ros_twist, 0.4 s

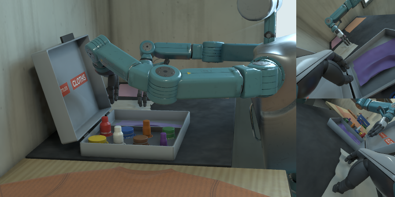R 669 -80 31, 0 -1 -100, -18 98 -1, 83, tips 15 -1 124, 21 95 126, 4 97 125. L 644 244 123, 0 0 -100, -31 95 0, 22, tips 15 -28 124, 21 -65 125, 4 -66 125. Base. Camera -146 1637 540, 41 -88 -25, -91 -42 -3

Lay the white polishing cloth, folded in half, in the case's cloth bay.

right_twist: {linear: {x: -0.006, y: 0.003, z: 0.007}, angular: {x: 0.00, y: 0.00, z: 0.00}}
right_gripper: {position: 0.051}
right_thumb: {thumb_x: 0.000, thumb_y: 0.040, thumb_z: 0.000}
right_index: {index_x: 0.000, index_y: -0.041, index_z: 0.000}
right_middle: {middle_x: 0.001, middle_y: -0.043, middle_z: 0.000}
left_twist: {linear: {x: 0.000, y: 0.000, z: 0.000}, angular: {x: 0.00, y: 0.00, z: 0.00}}
left_gripper: {position: 0.023}
left_thumb: {thumb_x: 0.000, thumb_y: 0.000, thumb_z: 0.000}
left_index: {index_x: 0.000, index_y: 0.000, index_z: 0.000}
left_middle: {middle_x: 0.000, middle_y: 0.000, middle_z: 0.000}
cmd_vel: {linear: {x: 0.000, y: 0.000}, angular: {z: 0.000}}
